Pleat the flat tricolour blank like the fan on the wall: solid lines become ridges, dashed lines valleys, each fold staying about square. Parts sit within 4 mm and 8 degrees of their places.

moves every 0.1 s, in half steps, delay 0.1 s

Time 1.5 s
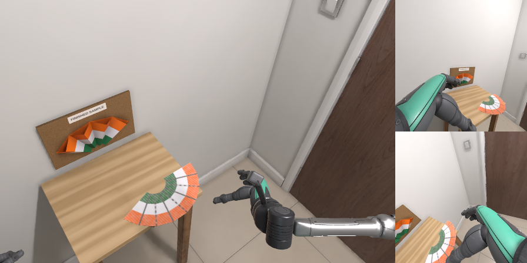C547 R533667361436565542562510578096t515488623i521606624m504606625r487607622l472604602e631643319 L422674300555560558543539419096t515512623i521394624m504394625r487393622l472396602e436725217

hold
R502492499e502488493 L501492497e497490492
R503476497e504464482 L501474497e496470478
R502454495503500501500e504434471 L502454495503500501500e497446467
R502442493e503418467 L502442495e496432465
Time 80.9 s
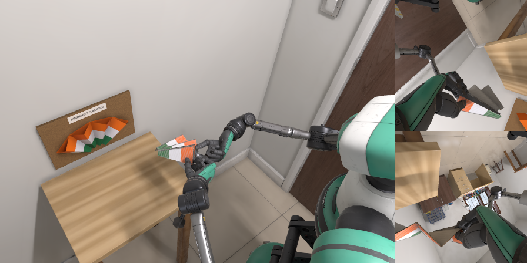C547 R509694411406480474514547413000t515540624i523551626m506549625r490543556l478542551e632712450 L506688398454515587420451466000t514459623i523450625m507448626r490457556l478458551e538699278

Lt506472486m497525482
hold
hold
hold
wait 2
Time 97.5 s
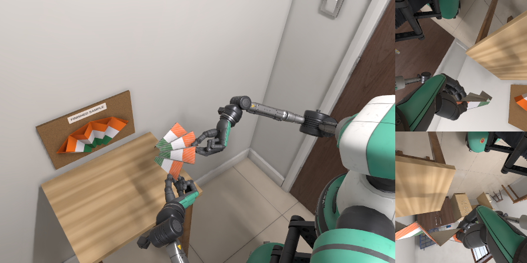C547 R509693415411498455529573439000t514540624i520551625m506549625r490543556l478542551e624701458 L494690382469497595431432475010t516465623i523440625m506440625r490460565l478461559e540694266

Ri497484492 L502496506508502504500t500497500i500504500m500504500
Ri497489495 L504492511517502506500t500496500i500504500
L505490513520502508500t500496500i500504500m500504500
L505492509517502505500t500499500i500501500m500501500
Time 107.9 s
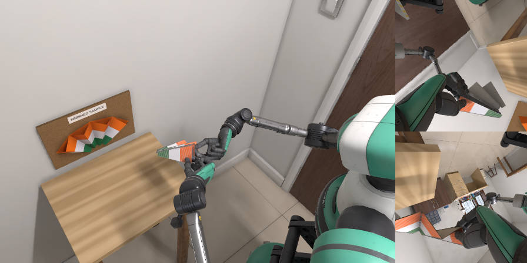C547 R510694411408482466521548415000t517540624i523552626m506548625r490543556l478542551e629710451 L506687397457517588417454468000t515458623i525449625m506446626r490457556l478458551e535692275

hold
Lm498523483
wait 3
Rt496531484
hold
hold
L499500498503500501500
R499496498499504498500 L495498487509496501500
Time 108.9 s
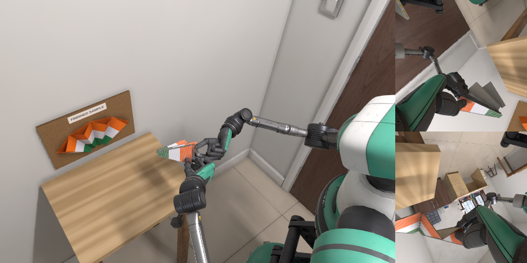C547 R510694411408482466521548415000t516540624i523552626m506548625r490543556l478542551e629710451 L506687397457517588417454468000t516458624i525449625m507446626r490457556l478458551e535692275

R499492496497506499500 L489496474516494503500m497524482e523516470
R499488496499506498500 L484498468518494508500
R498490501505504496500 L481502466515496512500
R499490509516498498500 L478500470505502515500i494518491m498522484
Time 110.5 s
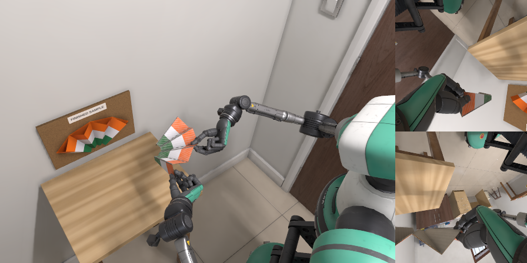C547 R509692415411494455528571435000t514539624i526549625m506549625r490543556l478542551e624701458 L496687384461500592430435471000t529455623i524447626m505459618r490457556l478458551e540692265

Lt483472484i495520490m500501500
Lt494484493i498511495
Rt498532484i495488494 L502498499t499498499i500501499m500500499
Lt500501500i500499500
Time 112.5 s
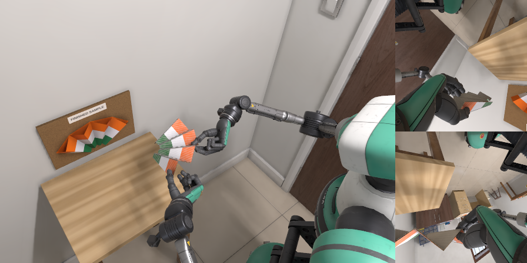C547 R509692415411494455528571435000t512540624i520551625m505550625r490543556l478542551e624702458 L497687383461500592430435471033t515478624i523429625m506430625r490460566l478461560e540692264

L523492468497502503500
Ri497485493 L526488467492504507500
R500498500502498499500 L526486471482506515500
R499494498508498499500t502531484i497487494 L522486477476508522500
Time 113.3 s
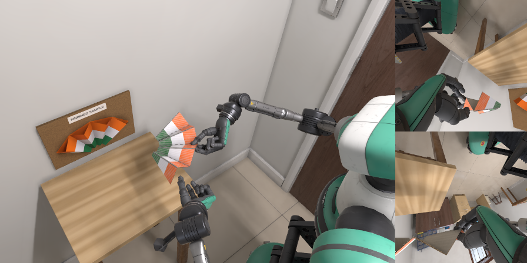C547 R509691414412500452531577443000t512540624i524549625m506551626r490543556l478542551e621699460 L505684374467509594444418488034t515478624i523429625m506429625r490460566l478461560e542683255

R494478489539492496500i496484492 L511522496494500530500
R494478489539490496500 L509524501493498528500
R492478490537490497500i496487494 L504522505491496529500
R493480492535492498500 L502518510488496530500
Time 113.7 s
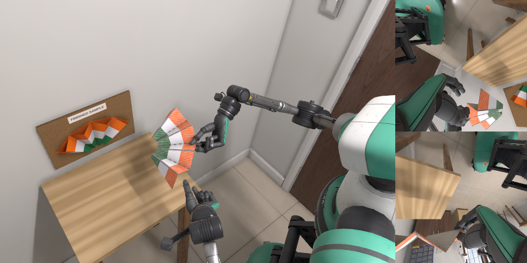C547 R508687413415514449535588467000t512540623i524550625m506551625r490543556l478542551e614691462 L507689373465508594462408494034t515478624i523429625m506429625r490460566l478461560e544680252

R495484491533494497500 L499512515483494530500
R497488492526494497500t504531485i494491496m498481488 L497504516477494530500
R498492494516496498500 L495496515472496527500
R497496499508498499500i495489495 L495492510475496520500
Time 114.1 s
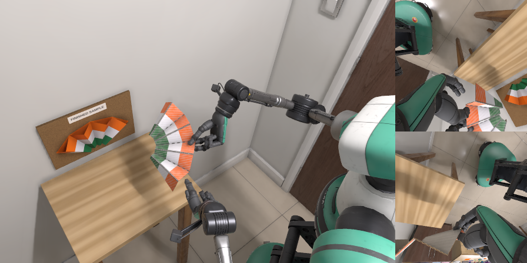C547 R507684411418528449538592489000t512540623i526549625m506551626r490543556l478542551e607684461 L507691376461510591482402503034t515478624i523429625m506429625r490460566l478461560e542683256

R500498500t504530485i496484492 L498494505486498509500
hold
Ri495486493
L500498500
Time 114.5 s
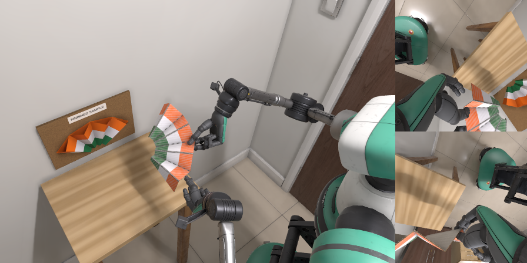C547 R506684411419530450538592493000t513540624i524550625m507551625r490543556l478542551e605683461 L506691377458516589491401514034t515478624i523429625m506429625r490460566l478461560e538684261

Rt504530484i496485492
hold
L500500500499498503500t500498500i500501500m500501500
L503500503495494510500t500496500i500504500m500504500
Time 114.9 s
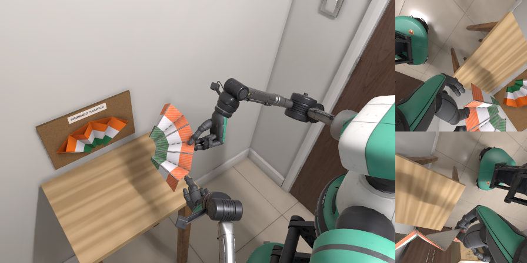C547 R506684411419530450538592493000t513540623i523550625m507551625r490543556l478542551e605683461 L506691377458516589491401514034t515478624i523429625m506429625r490460566l478461560e538684261

L506500511492490520500t500496500
L508500516492488524500t500496500i500504500m500504500
Rt505530485m497480487 L507500519492488524500t500496500i500504500m500504500
L495502527494492517500m500504500
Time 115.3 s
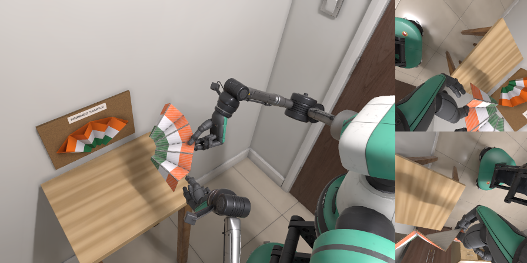C547 R507684411419530450538592493000t513540623i523550625m507551625r490543556l478542551e605683461 L506691379451515586501402518025t515473624i523433625m506433625r490460566l478461560e536686265

L480504539t500497500i500504500m500504500
L474506539t500497500i500504500m500504500
L481506530t500496500i500504500m500504500
L491502516i500504500m500504500
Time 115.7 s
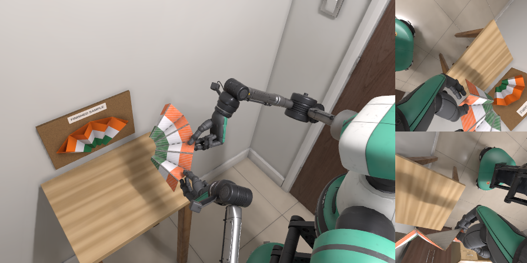C547 R506684411419530450538592493000t513540623i523550625m507551625r490543556l478542551e605683461 L503692385447514584508403521017t515469624i523438625m506438625r490460566l478461560e533689274

Lt500496500i500504500m500504500
Lt499496500i500504500m500504500
Lt499496500i500504500m500504500
Lt500496500i500504500m500504500
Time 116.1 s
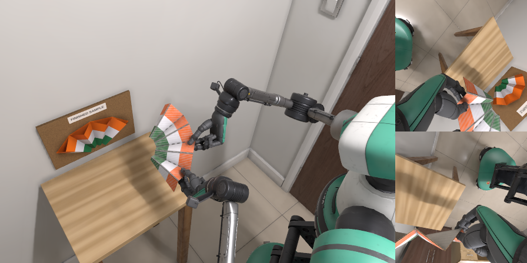C547 R507684411419530450538592493000t513540623i523550625m507551625r490543556l478542551e605683461 L502692387447514584508403521007t515465624i524442625m506443625r490460566l478461560e532690276

L500500500t500496500i500504500m500504500
Rt506531485i496485493 Lt500496500i500505500m500504500
Lt500499500i500501500m501500500
Rt506531484i496486494 Lt501488496i499505498m500505497r500500499l500500499
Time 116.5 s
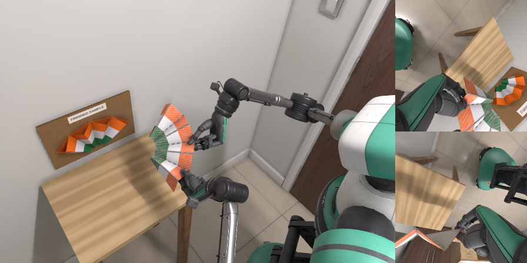C547 R506684411419530450538592493000t514540624i524550625m507550625r490543556l478542551e605683461 L502692387447514584508402521000t515461625i524447626m506447626r490460566l478461560e532690276

Ri494489495 Lt503475488i497510495m499512493r500500497l501500497
Ri494491496 Lt505466481i496515492m498517489
Lt505468482r500500497l501499497
Ri494487494 Li497517492m498517490r500500497l501499497
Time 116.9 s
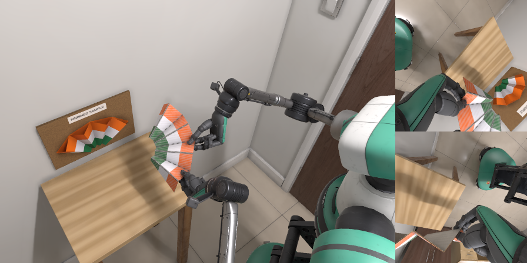C547 R506684411419530450538592493000t515540624i526550625m507550625r490543556l478542551e605683461 L502692387447514584508402521000t515458623i523448625m506447625r490460563l479461557e532690276

hold
Ri495485493 Lt505469483i498518491m498516491r500500497l500500498
Ri497481491
Lt504469483r500499497l500500498
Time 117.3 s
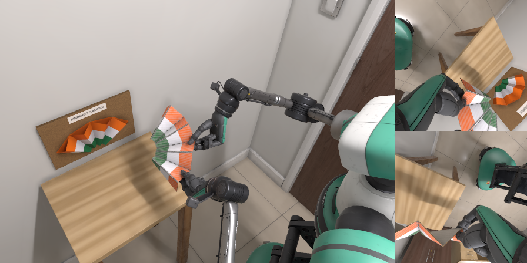C547 R506684411419530450538592493000t515540624i521551625m507550625r490543556l478542551e605683461 L502692387447514584508402521000t515458623i522447625m507449624r490460560l479460554e532690276

Ri496483492
Ri496485493 Li495516492l500499498
Ri495487493
Ri496485492 Lr499499499
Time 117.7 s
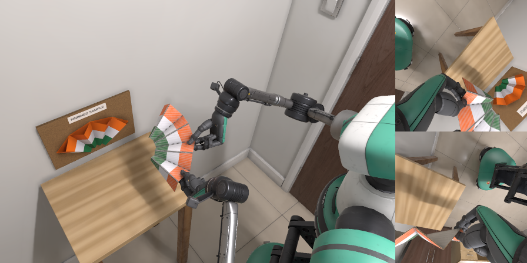C547 R506684411419530450538592493000t515540624i523550625m507550625r490543556l478542551e605683461 L502692387447514584508402521000t516458623i525448625m507448625r490459557l479460552e532690276

Ri499481490
hold
Ri497484492m498480486 Li493514493r500498499l500499499
Ri497486493
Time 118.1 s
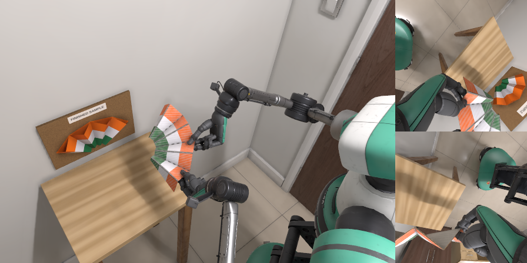C547 R506684411419530450538592493000t515540624i523550625m507550625r490543556l478542551e605683461 L502692387448514584508402521000t516459624i527449624m507448625r490458557l478459551e532690276

Ri496487494
Ri497486493m498481487
Ri498482491
Ri496488494
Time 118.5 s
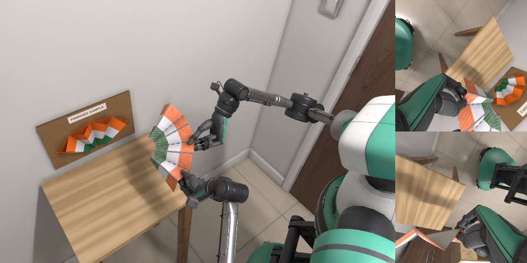C547 R506684411419530450538592493000t515540624i524550625m506550625r490543556l478542551e605683461 L502692387447514584508402521000t516459624i528449624m507448625r490457556l478458550e532690276

hold
Rt503521491i497492497m498486492
Rt500505498i498498499m499497498
Rt500499500i499500500m500501500 Lt504467482i492515492
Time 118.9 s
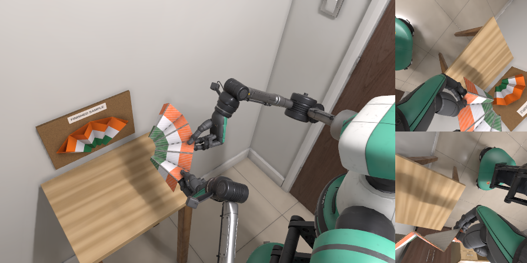C547 R506684411419530450538592493000t515540624i526550625m507550625r490543556l478542551e605683461 L502692387447514584508402521000t516459624i528449624m507448625r490457556l478458550e532690276

Rt500499500i500501500m500501500
Rt500499500i500502500m500502500
Rt500499500i500502500m500502500
Rt500494500i500509500m500509500r500499502l500499501
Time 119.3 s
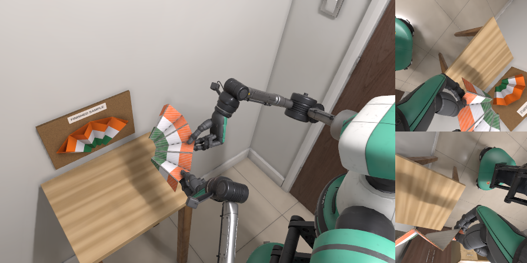C547 R506684411419530450538592493000t515537624i525552625m507552626r490543556l478542551e605683461 L502692387447514584508402521000t515458623i521448625m507448625r490457556l478458550e532690276

Rt500488500i499514500m500513500r500498504l501498505
Rt500486500i500515500m500516500r500499503l500499504
Rt500491500i499511500r500499506l501498504
Rl501499504
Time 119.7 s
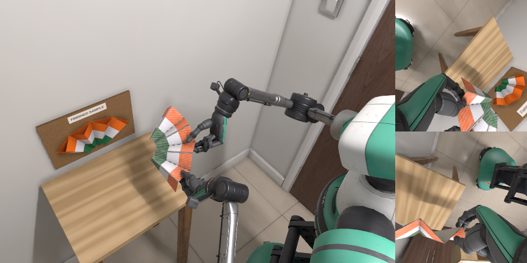C547 R506684411419530450538592493024t515527624i524565625m507565626r490541560l478540554e605683461 L502692387447514584508402521000t515458623i521448625m507449625r490457556l478458550e532690276

Rr500499505l501500504
Rr500500502
Rr500500502
Rl500500501
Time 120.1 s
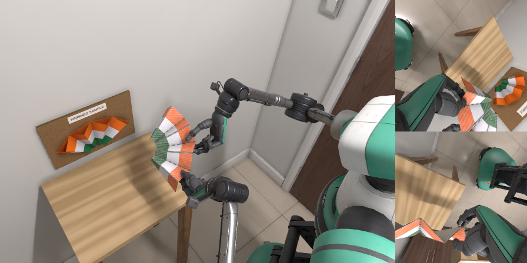C547 R506684411419530450538592493034t515523624i524571625m507571626r490540566l479539559e605683461 L502692387447514584508402521000t515458623i521448625m507449625r490457556l478458550e532690276

R503498501
R505498502
R514494508
R522490513502498499500
R530486523503496501500
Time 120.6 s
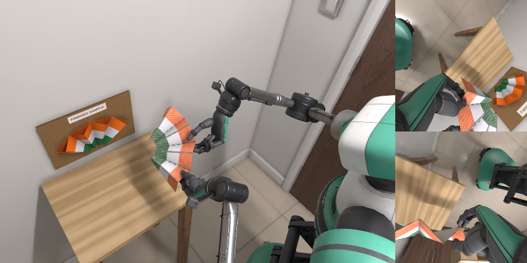C547 R508683412419530450538592493034t515523624i524571625m507571626r490540566l478539560e606683462 L502692387447514584508402521000t515458623i521448625m507449625r490457556l478458550e532690276

R532482529507492502500 Lt505468483m497516490
R530476540515484505500 L499500496498502501500
R523472545522478509500 L493498492494506502500
R519478542526476512500 L486498484489514506500
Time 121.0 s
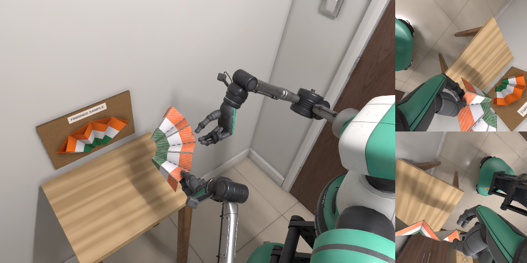C547 R514680418422531446536593503034t515523624i524571625m507571626r490540566l478539560e611681465 L502692387448514584508403522000t515458623i521448625m507449624r490457556l478458550e532690276

R519490534525478516500 L478496476486524507500
R519502523524484519500 L471496472480530509500
R518512515519492518500 L466492472478532510500
R515520507517496517500 L465492474478534510500
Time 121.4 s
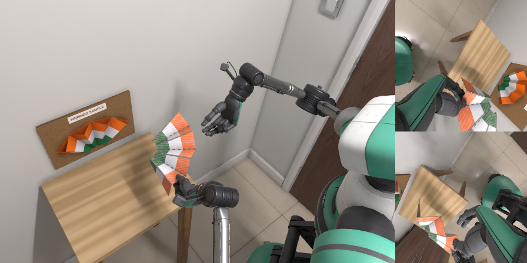C547 R518678424426533441524594522034t515523624i524571625m507571626r490540566l478539560e617678468 L498692383461521590518406530000t515458623i521448625m507449624r490457556l478458550e533685271

R512524504516498515500 L464490477478534510500
R507528502518500515500 L463488480476534511500
R501530504520498514500 L463486481476532511500
R495530510526494512500 L465486485478532510500
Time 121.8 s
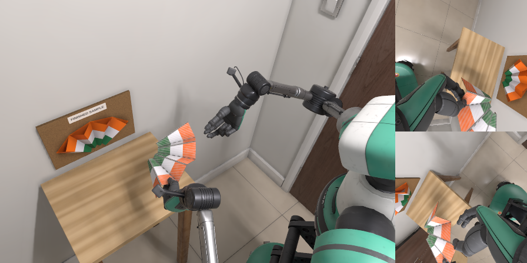C547 R520683425423531444513593534034t515523624i524571625m507571626r490540566l478539560e624680470 L491690378481534592533414538000t515458623i521448625m507449624r490457556l478458550e532680268

R490526519531490510500 L469486490482528509500t504468483i498516492m497517489
R484518527534486507500 L477490496488520507500
R485508529531484504500 L487494498493510505500i497514493
R490502519520490501500 L496498499i495509496
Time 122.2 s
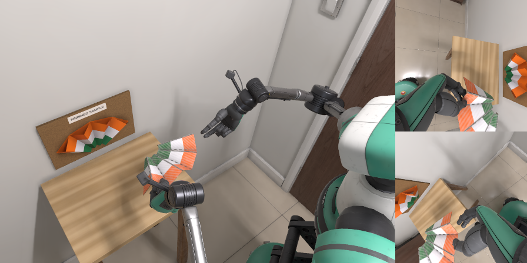C547 R518688430426538445504584554034t515523624i524571625m507571626r490540566l478539560e626680470 L486688377494543590545420541000t516459624i527450624m507448624r490457556l478458550e530677269

hold
L502500499500500500500i496512495
hold
R502500499i500499500m500498499
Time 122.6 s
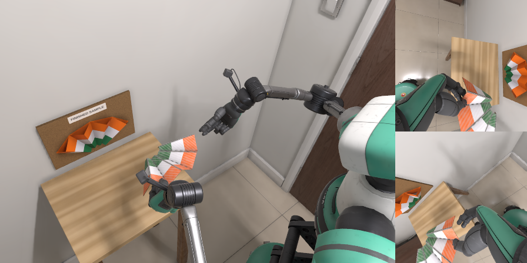C547 R517689431427541445502581558034t515523624i524571625m507571626r490540566l478539560e625679470 L486688377494544590545421541000t516459624i526448625m507448624r490457556l478458550e530677270

R504512499496502506500t501502500
R505528496488506515500t501509498i499496499m499495498r500500498l500500499
R501538491485506518500t500502500i500498500m500499500r500499500l501500500
R493536488487506517500t500506499i500497500m500498500r500500499l501500499
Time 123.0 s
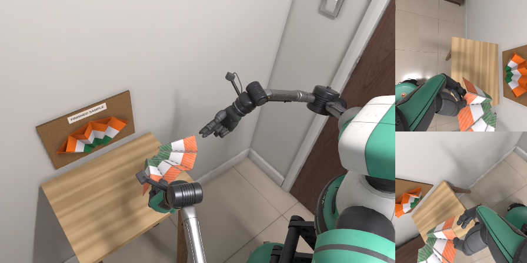C547 R517692431424534445499584554026t515527623i523568625m506568624r490540565l478539559e628681470 L486689377494544590545421541000t516459624i526448625m507448624r490457556l478458550e530677270

R491524488491504512500t500496501i500502500m500502501r500500501l501500500
Rt500497501i500501500m500501501
Rt500497501l500500501
hold
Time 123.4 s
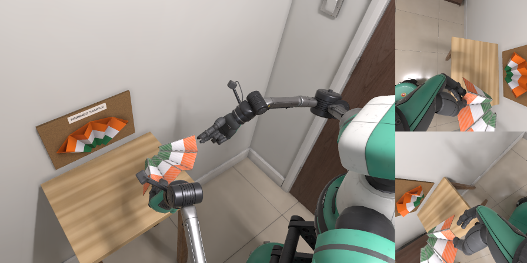C547 R516696429421526445494586550029t515525624i524569625m506569625r490540566l479539560e632684470 L486689377494544590545421541000t516459624i526448625m507448624r490457556l478458550e530677270

hold
R490504491497500499500t500504500i500497500m500496500
R479508482494502500500t500505500i500496500m500495500
R472510476t500505500i500496500m500494500
R471508479t500504500i500496500m500494500 Lt504468483i494513494m498517490
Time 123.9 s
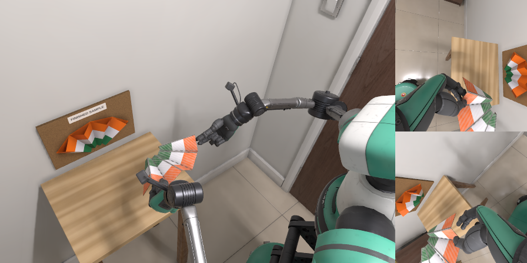C547 R513697427420525445494587548022t515529624i524566625m506565626r490540566l479539560e630685469 L486688377494544590545421541000t516459624i526448625m507448624r490457556l478458550e530677270

R477506483t500504500i500496500m500494500
R483504489t500504500i500496500m500494500
Rt500504500i500496500m500494500 Li497517492m499515491
Rt500504500i500496500m500494500
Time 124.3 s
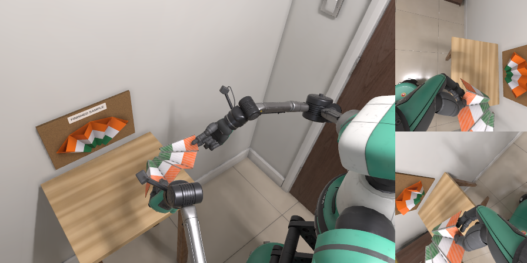C547 R509698424420525445494588548011t515534624i524561625m506558626r490540566l479539560e624688467 L486689377494544590545421541000t515458623i522447625m505449624r490457556l478458550e530677270

Rt500504500i500496500m500494499
Rt500505500i500496500
Rt500505500i500495500m500498500
Rt499500500i500495500
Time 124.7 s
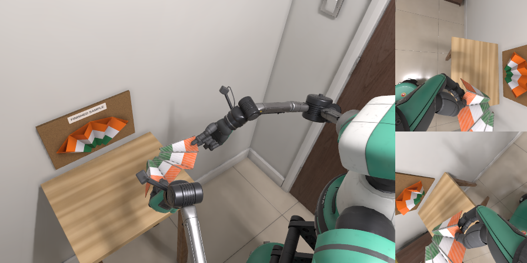C547 R509698424420525445494588548001t515538625i524556625m506552625r490540566l479539560e624688467 L486688377494544590545421541000t515458623i522447625m506449624r490457556l478458550e530677270

Ri500495500
Rt501515495i499495498m499493496r500500499l500500499
Rt503529487i497491495m499488493r500500497l500500497
Rt505538480i496487493m498484490
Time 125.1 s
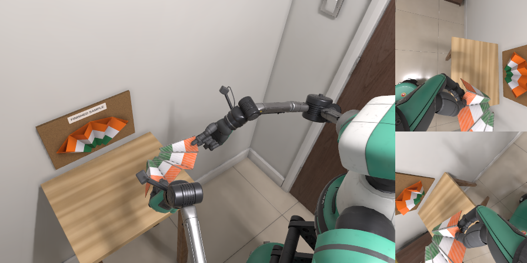C547 R509698424420525445494588548000t515539625i524552625m506551625r490540566l479539559e624688467 L486688377494544590545421541000t515458623i522447625m506449624r490457556l478458550e530677270

Ri496485493r500500497l501500497
Ri497484492m496483489r500500497l501501498
Rt504534482l501501498
Rt504533482i500482491m498483490r500500497l500500498
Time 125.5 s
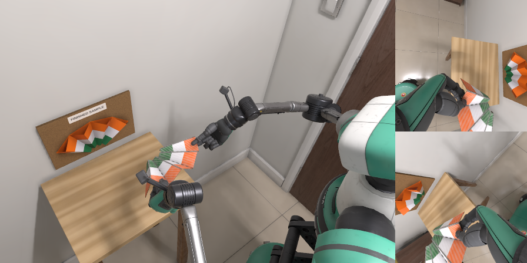C547 R509698424420525445494588548000t515542624i519554625m506550625r490540562l479540556e624688467 L486689377494544590545421541000t515458623i522447625m506449624r490457556l478458550e530677270

hold
Rr500501497l500500498
Ri497484492l500501498
hold
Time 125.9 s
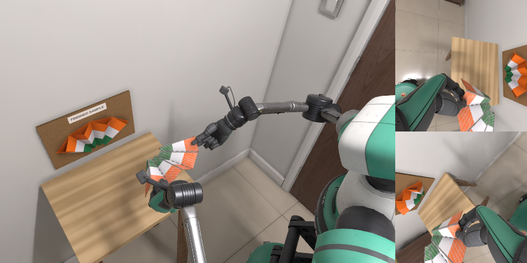C547 R509698424420525445494588548000t516542624i523553625m506551625r490540559l479540553e624688467 L486688377494544590545421541000t515458623i522447625m506449624r490457556l478458550e530677270

Rt503533482r500501498l500501498
Ri500482491 Lt503469484
hold
R500506494496504499500r499501499 L503510501504496499500
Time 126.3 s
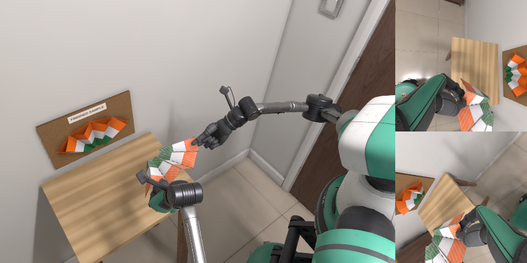C547 R509698424420525445494588548000t515542624i519554625m506550625r490542556l478541551e624688467 L486689377494544590545421541000t515458623i522447625m506449624r490457556l478458550e530677270

R498522484488514502500 L510530505512486498500
R493536475482520502500 L514552510520478497500
R487542475484520502500 L514560514524476496500
R482540479487518500500 L509562518521476494500
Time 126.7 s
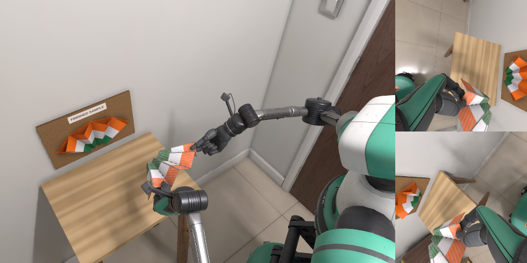C547 R508703421415520451497591541000t515542624i518554625m506550625r490542556l478541551e624691465 L487695378486535592540416538000t515458624i522447625m506449624r490457556l478458550e532679267

R481542482491516499500t502533482i501482491r500501500l500501500 L506564521521478492500
R479542484493516498500 L504562524519478493500
R477542483494518496500 L504562524518476491500
R474540480494520496500i497485493m498482489 L506560528517474489500
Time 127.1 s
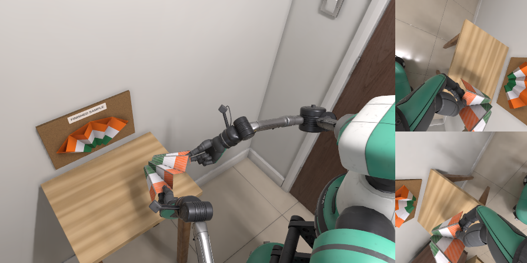C547 R503711417410517460502594535000t515542624i523553625m506551625r490543556l478542551e621697461 L488707382473523593530410531000t515458624i522447625m506449624r490457556l478458550e535686267

R472540476492522495500 L505558532517472488500
R473534472487524494500 L507548536517470488500
R477524466483528494500i500482492 L514532538513468484500
R484514468485524495500 L516518532510474486500
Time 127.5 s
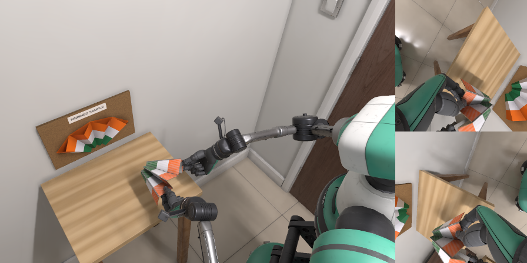C547 R498718413406518473511596527000t515542624i519554625m506550625r490543556l478542551e615702454 L488717389457516589516404525000t515458624i522447625m506449624r490457556l478458550e537695273

R492504479492514496500t501532483i501481491m498483489 L509506520505484492500
Ri502480490
L500498500
Rt499533482i498484492
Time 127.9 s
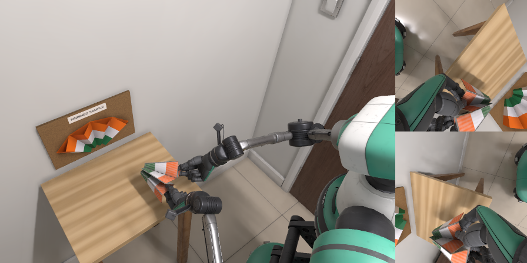C547 R496720410404519481515597521000t516542624i522553625m506550625r490543556l478542551e610705449 L489719392449515584508403522000t515458624i522447625m506449624r490457556l478458550e538700279

Ri498486494
Ri499484493
Ri500482491
Ri496488494 Lt502469484
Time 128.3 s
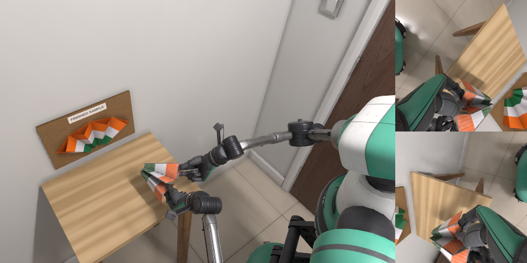C547 R496720410404519480515597521000t515541624i526552625m506551625r490543556l478542551e610705449 L489719392449515585508403523000t515458624i522447625m506449624r490457556l478458550e538700279

Ri496490495
Ri497487494
hold
hold
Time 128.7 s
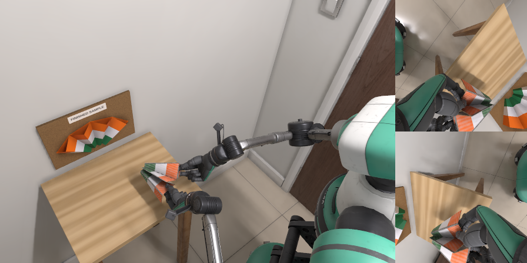C547 R496720410404519480515597522000t514542624i523553625m506551625r490543556l478542551e610705449 L489719392449515585508403523000t515458624i522447625m506449624r490457556l478458550e538700279

hold
Rt502532483i498485493m498481488
hold
hold
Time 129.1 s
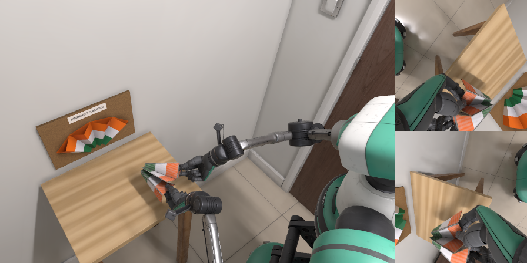C547 R496720410404519480515597522000t515542624i524553625m506551625r490543556l478542551e610705449 L489719392449515585508403523000t515458624i522447625m506449624r490457556l478458550e538700279

Ri496488495
hold
hold
Ri496486494
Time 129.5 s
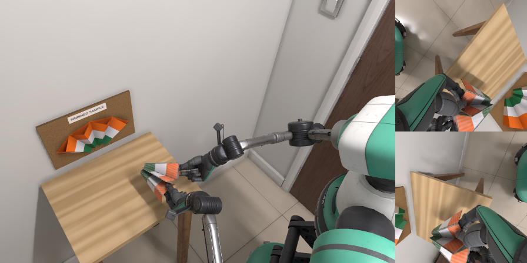C547 R496720410404519480515597522000t515542624i524554625m506551625r490543556l478542551e610705449 L489719392449515585508403523000t515458624i522447625m506449624r490457556l478458550e538700279

hold
hold
Ri498484492
hold
